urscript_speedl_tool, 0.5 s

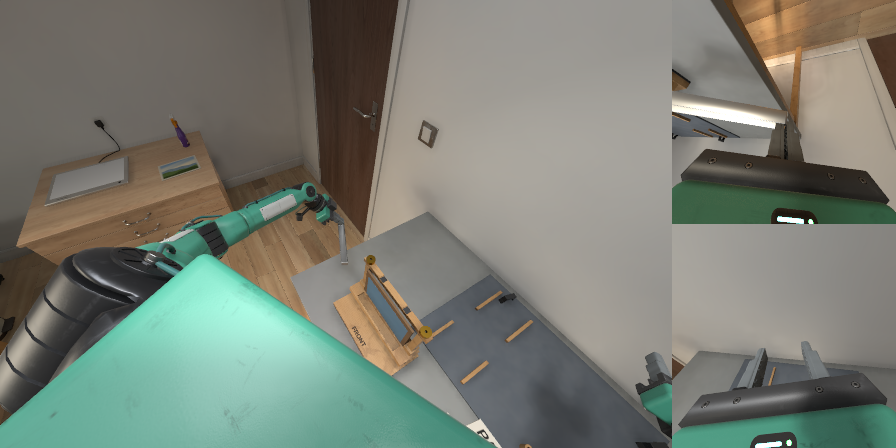R 591 490 70, 65 38 66, 72 0 -70, 50. L 17 746 639, 64 77 3, -5 0 100, 2. Base. Head 32 50. Camera 864, 0 77 64, 100 0 0

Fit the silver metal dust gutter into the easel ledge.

speedl(in_tool([0.000, 0.000, 0.000, 0.00, 0.00, 0.00]), a=5) # right
rq_move(139) # right
speedl(in_tool([0.000, 0.000, -0.001, 0.00, 0.00, 0.00]), a=5) # left
rq_move(255) # left
set_base([0.000, -0.006, 0.054])
set_head([0.00, 0.00])
